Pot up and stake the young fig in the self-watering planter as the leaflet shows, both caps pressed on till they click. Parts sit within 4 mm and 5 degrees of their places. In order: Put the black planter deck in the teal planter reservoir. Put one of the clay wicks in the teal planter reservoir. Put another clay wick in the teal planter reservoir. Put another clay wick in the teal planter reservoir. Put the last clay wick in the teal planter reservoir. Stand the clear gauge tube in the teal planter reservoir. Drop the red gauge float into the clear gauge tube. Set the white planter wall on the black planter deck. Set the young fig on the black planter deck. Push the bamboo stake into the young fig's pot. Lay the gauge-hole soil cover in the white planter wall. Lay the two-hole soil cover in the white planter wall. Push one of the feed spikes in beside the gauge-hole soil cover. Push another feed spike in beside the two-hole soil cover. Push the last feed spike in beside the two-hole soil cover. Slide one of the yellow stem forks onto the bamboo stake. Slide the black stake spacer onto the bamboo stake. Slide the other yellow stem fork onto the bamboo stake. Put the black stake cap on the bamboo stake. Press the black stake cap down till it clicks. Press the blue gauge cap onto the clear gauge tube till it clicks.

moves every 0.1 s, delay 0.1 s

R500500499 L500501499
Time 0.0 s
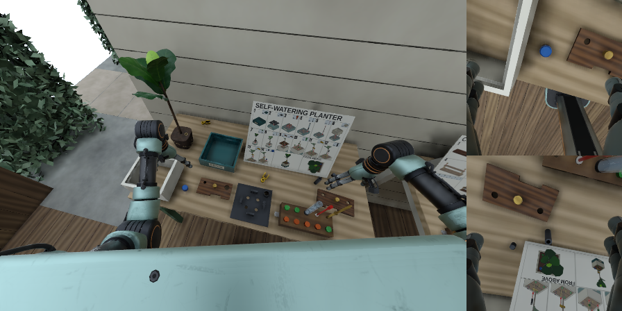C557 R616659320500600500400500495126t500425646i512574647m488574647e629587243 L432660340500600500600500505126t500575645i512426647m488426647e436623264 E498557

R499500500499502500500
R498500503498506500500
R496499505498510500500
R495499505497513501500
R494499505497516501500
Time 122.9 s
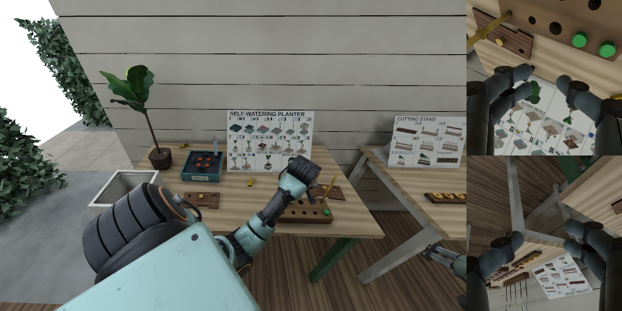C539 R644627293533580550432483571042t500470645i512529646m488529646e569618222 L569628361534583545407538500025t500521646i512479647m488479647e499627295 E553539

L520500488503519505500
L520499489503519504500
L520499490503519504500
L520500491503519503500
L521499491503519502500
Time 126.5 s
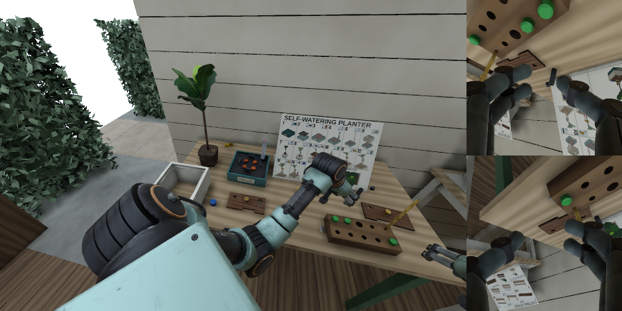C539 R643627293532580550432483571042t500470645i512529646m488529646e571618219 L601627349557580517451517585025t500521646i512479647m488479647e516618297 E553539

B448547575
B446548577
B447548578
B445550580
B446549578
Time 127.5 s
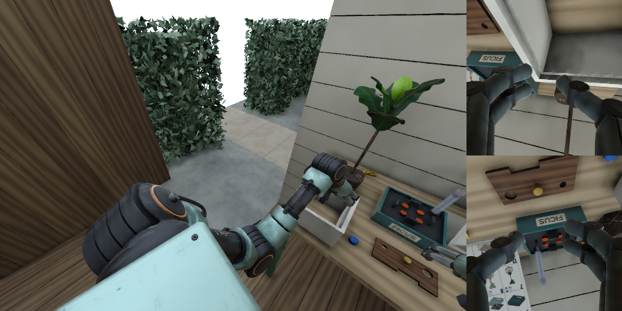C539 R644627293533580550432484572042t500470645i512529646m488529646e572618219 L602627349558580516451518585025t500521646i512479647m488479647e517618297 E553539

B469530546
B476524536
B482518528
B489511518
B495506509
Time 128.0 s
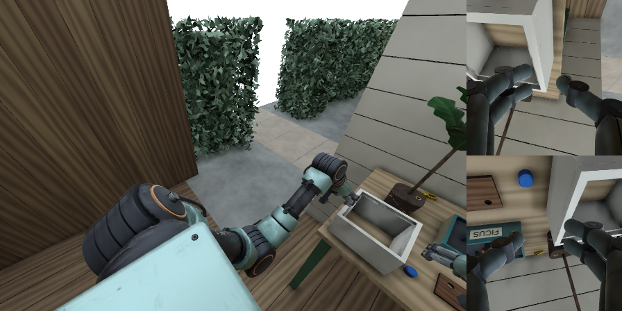C539 R644627293533580550432484572042t500470645i512529646m488529646e570618221 L602627349558580516451518585025t500521646i512479647m488479647e514618298 E554539

hold
hold
hold
hold
hold
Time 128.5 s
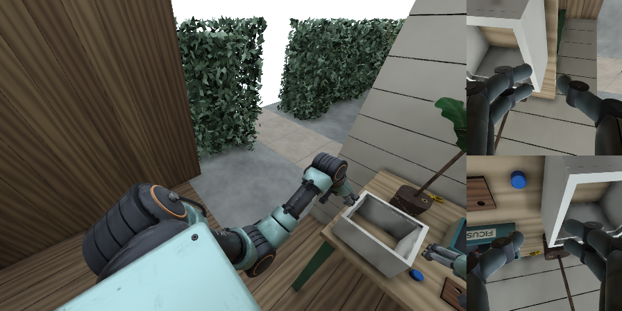C539 R644627293533580550432483571042t500470645i512529646m488529646e569618222 L602627349557580517451517585025t500521646i512479647m488479647e512618298 E553539

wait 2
E495500
E476498
E444496
E409493
E381491
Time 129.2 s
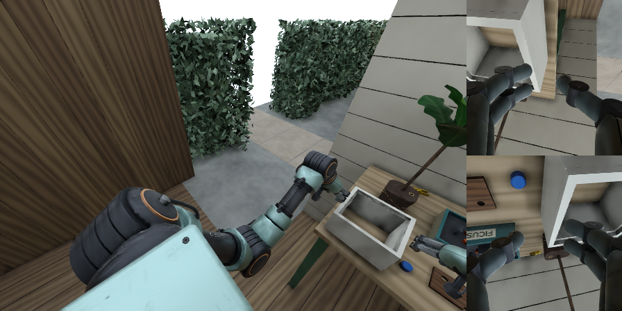C538 R638627304528580552426483566042t500470645i512529646m488529646e569618227 L591627357556580521444517581025t500521646i512479647m488479647e506619299 E549539

E365489
E363489
E378491
E407493
E444496
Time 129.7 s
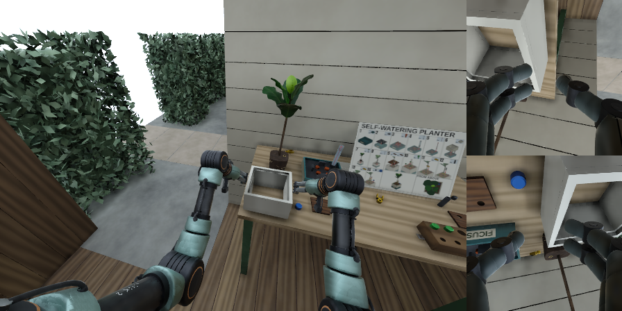C535 R564628372491580559402483507042t500470645i512529646m488529646e556620269 L495628386531580551406517530025t500521646i512479647m488479647e462620288 E511536

hold
hold
hold
hold
hold
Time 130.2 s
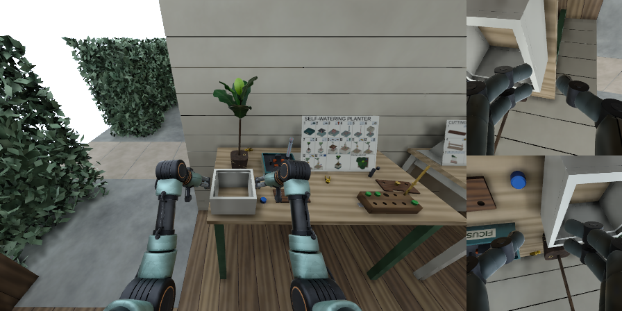C535 R534628382480580556402483488042t500470645i512529646m488529646e547620279 L464629382521580556402517512025t500521646i512479647m488479647e451620280 E500535

hold
R496503509500499499500 L504502508500499501500t500505500i500496500m500496500
R491506519500498497500 L509503517500498502500t500509500i500492500m500492500
R487507528 L514505526499498502500m500492500
R484505530 L516505528499498502500
R483502526 L516505526501500501500
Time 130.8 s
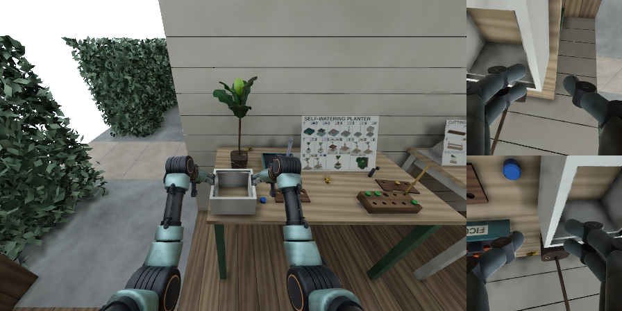C535 R531631391481581555402486486042t500470645i512529646m488529646e545616284 L468630390518581555402515509040t500529646i512473647m488472647e454616284 E500535

R482502521501501502500 L517506522502502499500
R485507514501502503500 L514510516501503498500
R490513508 L510513511501502498500
R496517504500501501500 L505515505
R499517501 L502515501
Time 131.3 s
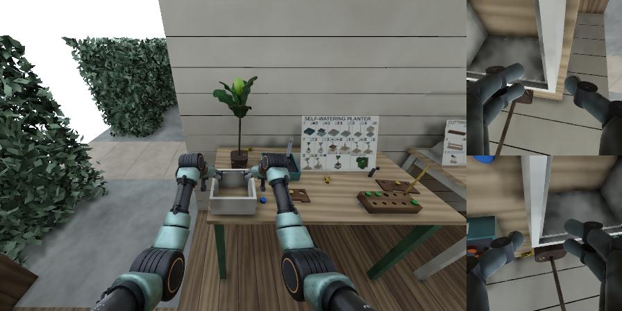C535 R523635400480580556402483488042t500470645i512529646m488529646e542609290 L475635400520580556402516512042t500530646i512471647m488471647e456609291 E500535

R500511499 L500510499
hold
hold
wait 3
R501499498
hold
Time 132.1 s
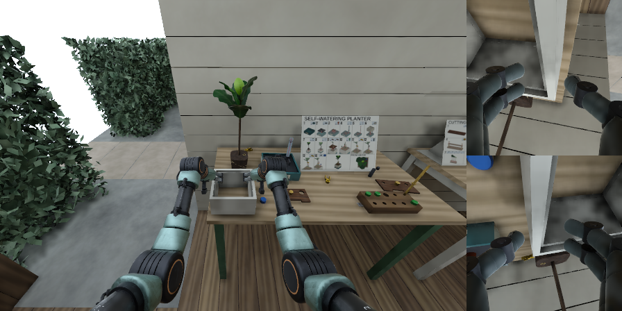C535 R523638400479580556402483489042t500470645i512529646m488529646e543610290 L475638400521580556402517512042t500530646i512471647m488471647e456610290 E500535

hold
hold
R500509498 L500508497500500499500
R500517497501500500500 L500517496
R500525497 L500525496
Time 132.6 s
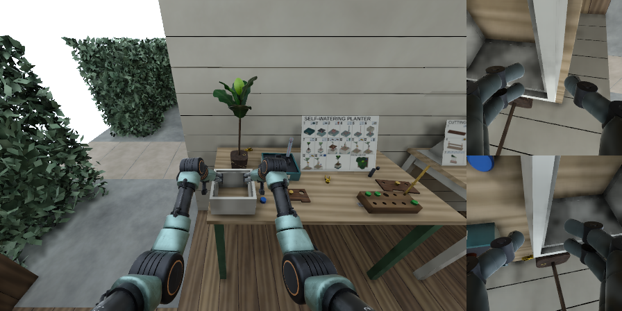C535 R523640399479580556402483489042t500470645i512529646m488529646e543610290 L475640399521580556402517512042t500530646i512471647m488471647e456610290 E500535

R500525499 L501525498500501500500
R500523499 L500523499
R500518499 L500517499
R500510499 L500510499
hold
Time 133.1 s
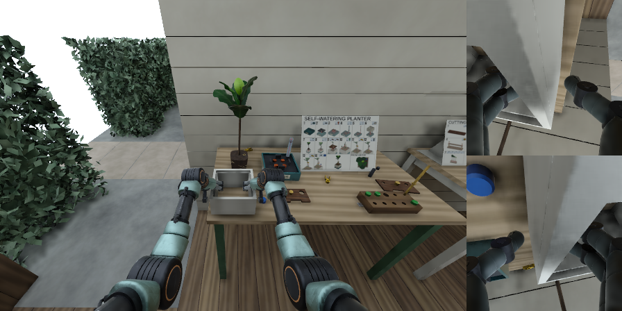C535 R523651399479580556402483488042t500470645i512529646m488529646e543612287 L475651399522580556402517513042t500530646i512471647m488471647e455612288 E500535

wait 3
Rt500504500i500496500m500496500 Lt500495500i500505500m500505500
Rt500505500i500495500m500495500 Li500506500
Rt500505500 Lt500494500m500505500
Rt500505500i500495500m500495500 Lt500494500i500506500m500505500
Rt500505500i500495500m500495500 Lt500494500i500506500m500505500
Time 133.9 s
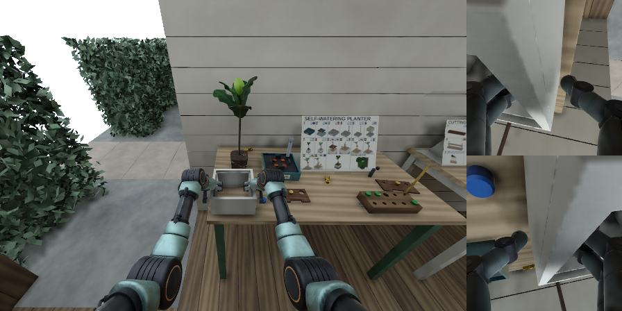C535 R523651399479580557402483488033t500474645i512524646m488524646e544613287 L475651399522580556402517513033t500525646i512476647m488475647e455612288 E500535

Rt500505500m500495500 Lt500494500i500506500m500505500
Rt500505500i500495500m500495500 Lt500494500i500506500m500506500
Rt500505500i500495500m500495500 Lt500495500i500506500m500506500
Rt500505500m500495500 Lt500500499i500501500m500506500
R500501499t500501500i500499500m500499500 Lt500494498i500505498m500504499
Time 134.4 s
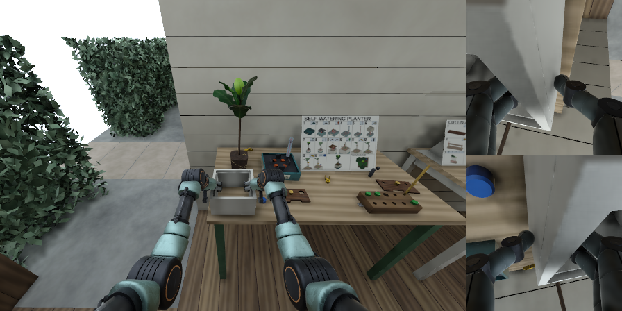C535 R523651399479580557402483488020t500481645i512518647m488518647e544613287 L475651399522580556402517513019t500518646i512483648m488482647e455612288 E500535

Rt500509496i500494497m500493497 L500501499t500485494i500512495m500510496
Rt500517492i500487495m500487495 Lt500477490i500518493m500515493
Rt500522489i500482493m500482493 Lt500475488i500519492m500517492
Rm500483493 Li500520492m500518492
Rt500521490m500482493
Lt500477489
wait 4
L500499498
hold
hold
hold
R500495498 L500495499
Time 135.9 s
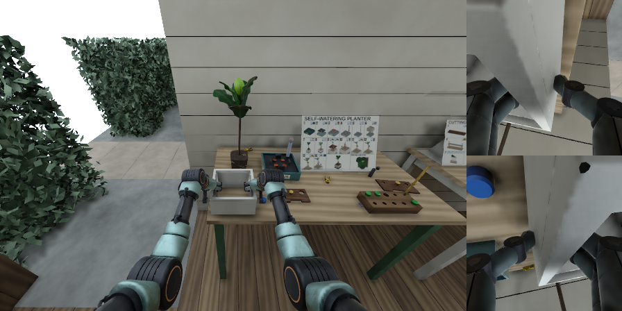C535 R523651399480580557402483488016t500484645i512516646m488516646e543613287 L475651399521580556402517513016t500516645i512484647m488484647e455612287 E500535

R501490498 L500490499
R500485499 L500485499
R500482499 L500482498
R500477498 L500477498
R501471497500501500500 L501472497500501500500
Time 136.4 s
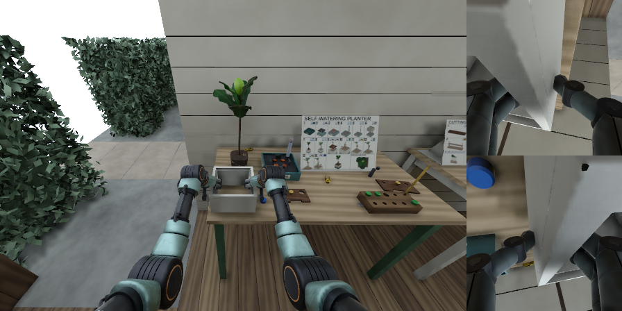C535 R523646399480580556402483488016t500484645i512516646m488516646e543612287 L475646399522580556402517513016t500516645i512484647m488484647e455612288 E500535

R503464492500502500500 L503464494500502500500
R505459487500502500500 L504459491500502500500
R506456485500502500500 L506456490500503500500
R507455486500503500500 L506455490500503500500
R506457486 L505457490
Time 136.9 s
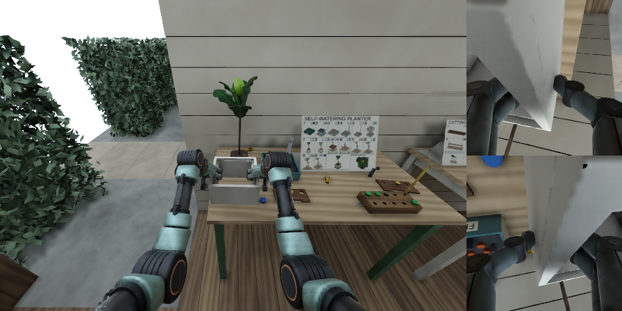C535 R526626394482580557402483492016t500484645i512516646m488516646e541611288 L478626396523581554403517516016t500516645i512484647m488484647e457609290 E500535

R504464487500501500500 L503464489500501500500
R503470488500501500500 L502470490
R502477490 L502477491500501500500
R502487494 L501487494
R501495497
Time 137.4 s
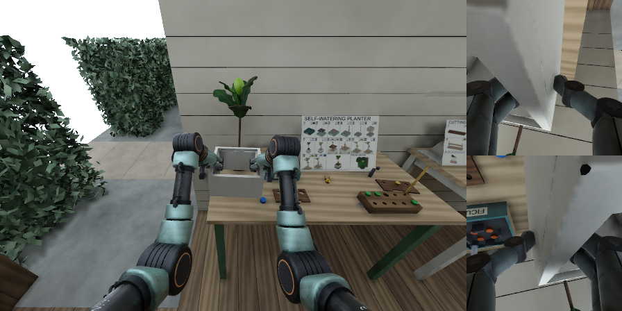C535 R527610389483580557402483494016t500484645i512516646m488516646e540609290 L479610391524581554403517518016t500516645i512484647m488484647e460606292 E500535

hold
hold
hold
B504495500
B510488499
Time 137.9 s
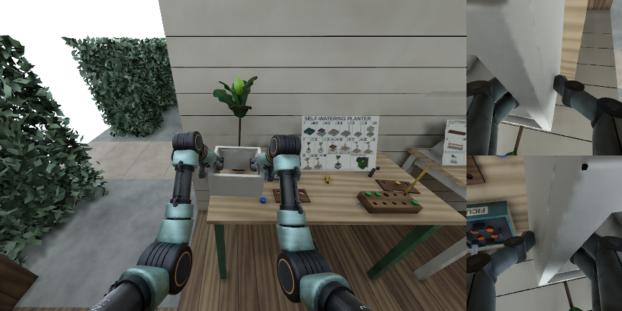C535 R527610389483580557402483494016t500484645i512516646m488516646e540608290 L479610391524581554403517518016t500516645i512484647m488484647e461605292 E500535

B517478498
B524470496
B531461496
B535455495
B538451495
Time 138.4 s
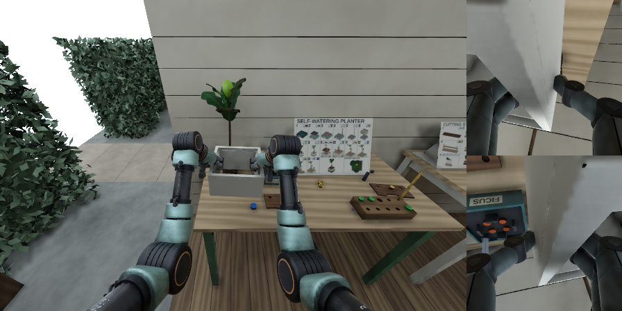C535 R527610389483580557402483494016t500484645i512517646m488516646e537608288 L479610391524581554403517518016t500516645i512484647m488484647e458605291 E500535

B541448495
B543446495
B542446494
B541448494
B538452495
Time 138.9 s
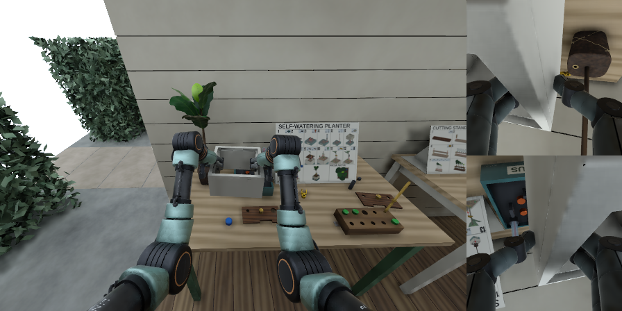C535 R527610389483580557402483494016t500484645i512516646m488516646e536608287 L479610391524581554403517518016t500516645i512484647m488484647e457605290 E500535

B535456495
B530462496
B525469497
B518477498
B511486498
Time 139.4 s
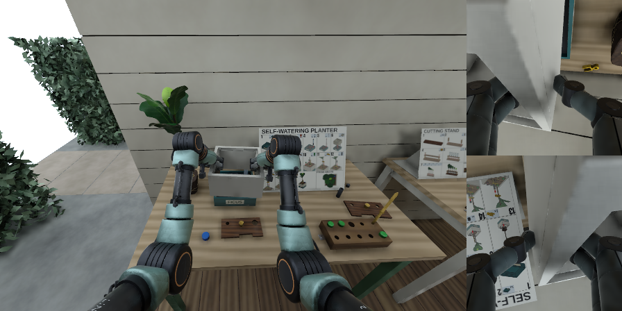C535 R527610388482580557402483494016t500484645i512516646m488516646e537608288 L479610391524581554403517518016t500516645i512484647m488484647e458605291 E500535

hold
hold
hold
hold
hold
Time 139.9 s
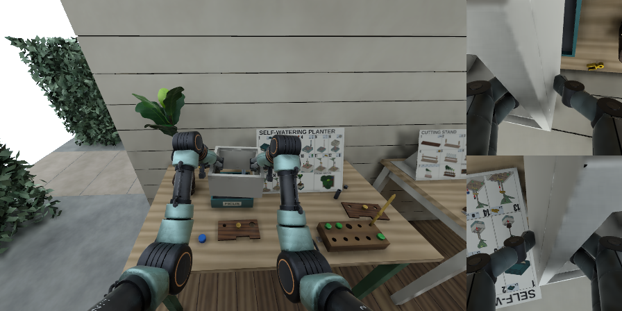C535 R527610389483580557402483494016t500484645i512517646m488516646e540609290 L479610391524581554403517518016t500516645i512484647m488484647e461605293 E500535

hold
hold
hold
R500493502500498500500 L500493499500498500500
R501487508500496500500 L501487501500496500500
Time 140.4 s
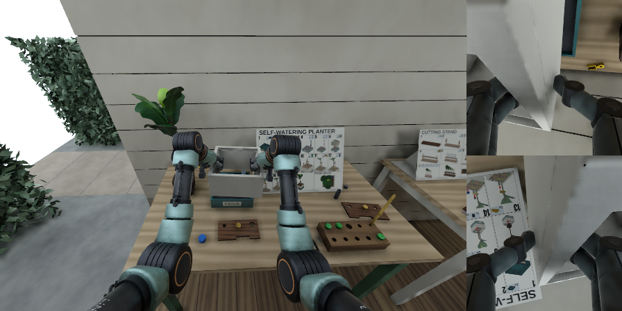C535 R527610389483580557402483494016t500484645i512516646m488516646e540608290 L479610391524581554403517518016t500516645i512484647m488484647e461605292 E500535

R501480515500494500500 L501480505501495500500
R499476519500493500500 L499477507500493500500
R495471523501493500500 L495471512500493500500
R492470525501495500500 L492470516501495499500
R490470526 L490471521
